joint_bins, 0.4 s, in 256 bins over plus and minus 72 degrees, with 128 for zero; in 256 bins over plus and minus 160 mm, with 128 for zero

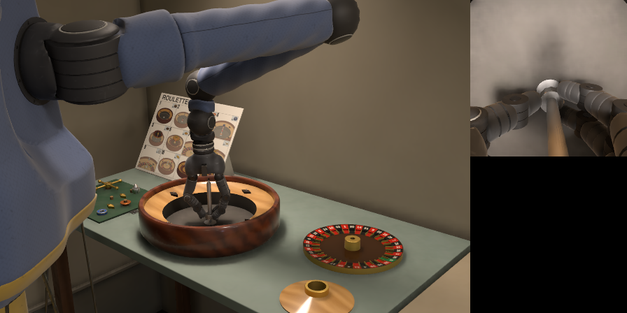R joints 100 49 -125 122 -65 -10 -123, 594 -300 47, 0 -4 -100, 22 -97 4, 15, tips 0 -19 176, 15 18 178, -15 19 178. Torso joints 756. Base. Camera -903 -731 716, 93 22 -31, 22 -98 -3

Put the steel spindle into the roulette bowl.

127 127 127 127 129 127 127 2 128 128 128 128 128 128 128 128 128 129 128 128 128
